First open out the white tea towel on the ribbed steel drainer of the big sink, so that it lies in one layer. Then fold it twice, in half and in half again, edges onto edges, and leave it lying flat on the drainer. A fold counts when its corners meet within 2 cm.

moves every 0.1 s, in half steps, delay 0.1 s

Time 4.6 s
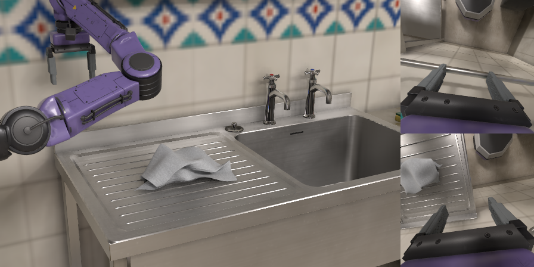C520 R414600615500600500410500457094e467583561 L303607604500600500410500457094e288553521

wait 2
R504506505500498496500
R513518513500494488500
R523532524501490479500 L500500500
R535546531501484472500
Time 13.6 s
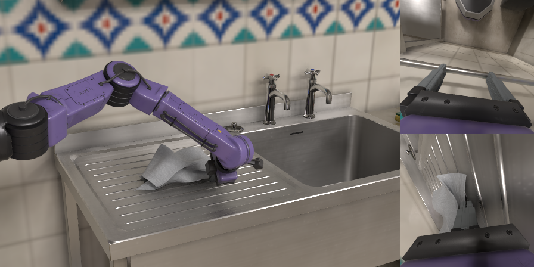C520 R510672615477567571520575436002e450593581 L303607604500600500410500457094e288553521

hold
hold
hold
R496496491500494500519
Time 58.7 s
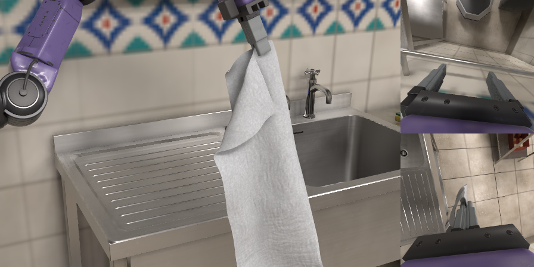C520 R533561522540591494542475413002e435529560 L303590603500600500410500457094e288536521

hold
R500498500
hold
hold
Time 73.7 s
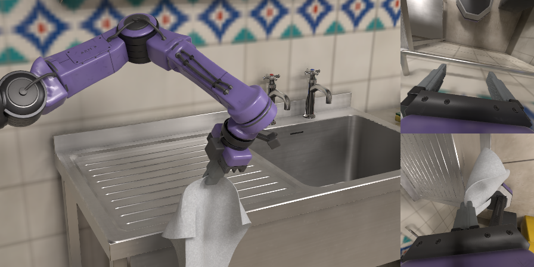C520 R505631524464585537537550422002e467561558 L303590604500600500410500457094e288536521

hold
hold
hold
hold
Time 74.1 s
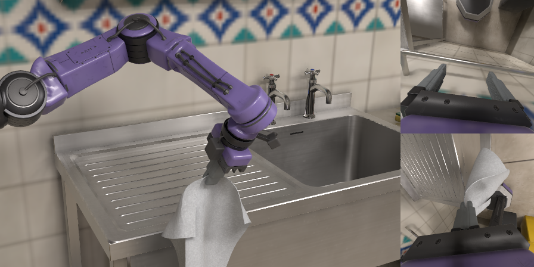C520 R505631524464585537537550422002e467561558 L303590604500600500410500457094e288536521

hold
hold
hold
hold
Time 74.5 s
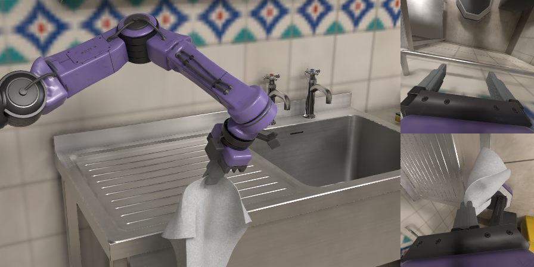C520 R505631524464585537537550422002e467561558 L303590604500600500410500457094e288536521

hold
R479506496491498499500
R457514490480498497500
R431522486468498494500
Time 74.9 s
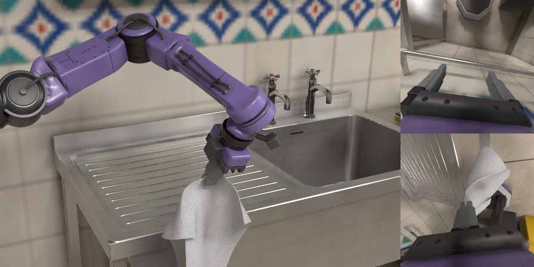C520 R504632523464586535538548421002e466560559 L303590603500600500410500457094e288536521

R417528482460498492500
R408530481456498492500
R406530477454496491500
R406530477454496491500
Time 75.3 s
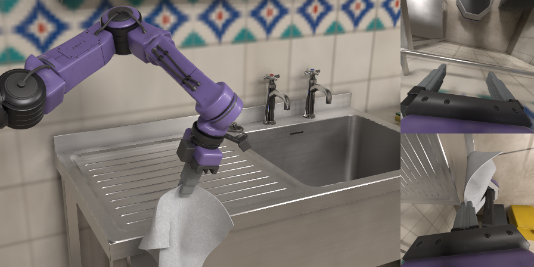C520 R490637520468594514540527412002e456558570 L303590604500600500410500457094e288536521

R410528478456496492500
R423524481462498493500
R439516484470498496500
R464510490
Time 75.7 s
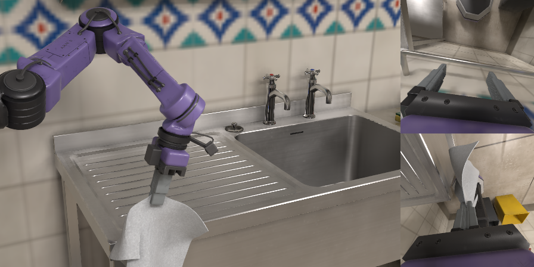C520 R475642517473596489543502410002e440560582 L303590604500600500410500457094e288536521

R484504495491500499500
hold
hold
hold
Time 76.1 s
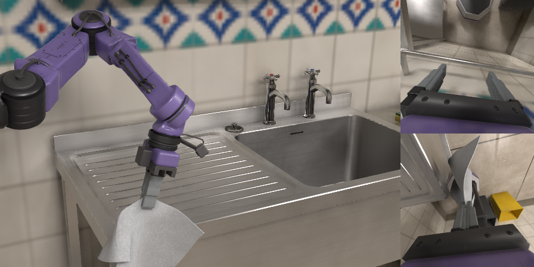C520 R472643516474595484543496410002e435562585 L303590604500600500410500457094e288536521

hold
hold
hold
hold
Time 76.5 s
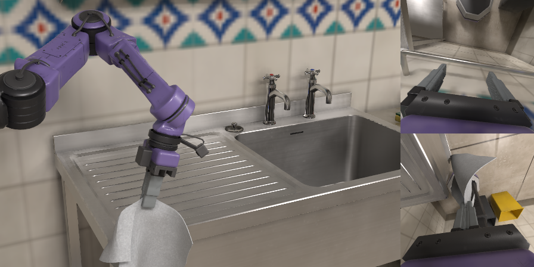C520 R472643516474595484543496410002e435562585 L303590604500600500410500457094e288536521

hold
hold
hold
hold
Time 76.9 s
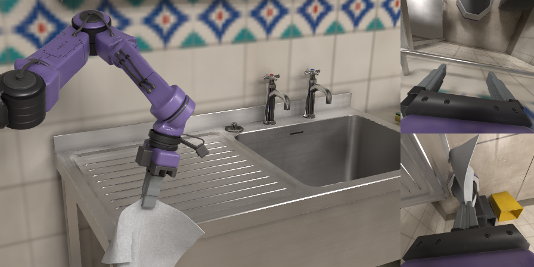C520 R472643516474595484543496410002e435562585 L303590604500600500410500457094e288536521

hold
hold
hold
hold
